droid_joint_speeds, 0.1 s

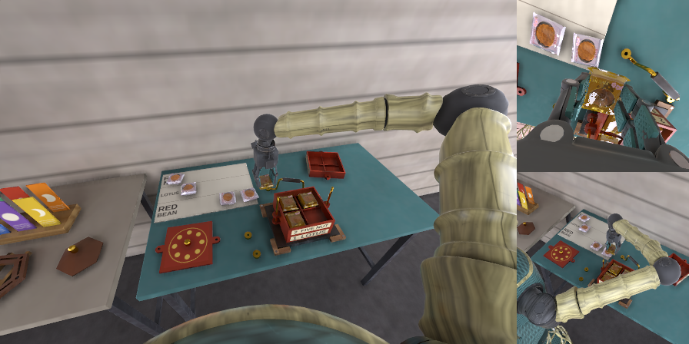R joints 109 42 65 111 99 74 -122, 697 -141 150, 1 0 -100, 12 -99 0, 51. Torso joints 618. Base. Head -10 41. Camera 133 -16 695, 74 -13 -66, -17 -98 0

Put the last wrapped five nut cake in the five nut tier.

[0.17, 0.44, -0.12, 0.39, -0.06, 0.10, 0.08, 0.56, 0.000, 0.000, 0.000, 0.00, 0.00, 0.00]
